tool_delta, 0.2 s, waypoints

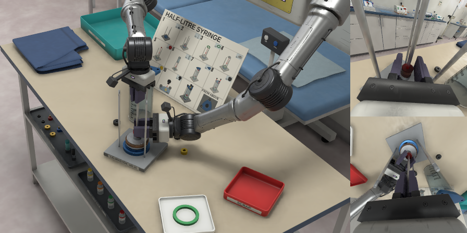R -58 964 1401, 0 100 0, -79 0 62, 7. L -56 1090 1402, -100 5 -3, -3 0 100, 29. Base. Camera 1191, 4 59 80, 100 -6 0

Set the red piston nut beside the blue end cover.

R500500500500500500493 L500500500500500500483 B500500500
